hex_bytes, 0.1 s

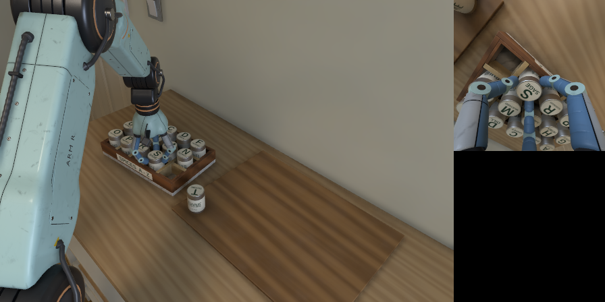R -191 601 738, 0 100 1, -90 0 43, 42, tips 0 -29 146, 24 14 146, -26 15 146. Base. Camera 678, 1 62 79, 100 -1 0

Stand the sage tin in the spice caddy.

800801808800800800AA4800800800800800800800800800800800800
